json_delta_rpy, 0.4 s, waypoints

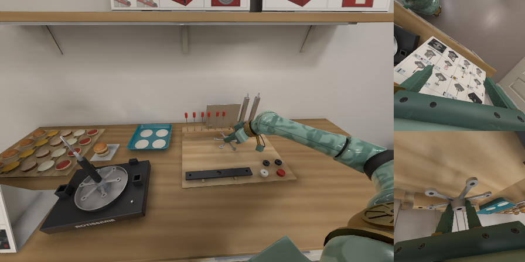R 514 -358 1000, 59 30 -75, -45 89 0, 25. L 449 601 1245, 0 0 -100, -1 100 0, 110. Base. Head -23 39. Camera 131 -33 1429, 72 -30 -63, -38 -92 0

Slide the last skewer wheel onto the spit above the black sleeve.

{"right": {"position": {"x": 3.8, "y": 125.2, "z": 89.5}, "rotation": {"roll": 0.0, "pitch": 0.0, "yaw": 5.4}, "grip": 0.00}, "left": {"position": {"x": 0.0, "y": 0.2, "z": -0.1}}, "base": {"forward": 0.1, "left": 0.0, "turn_left": 0.0}}
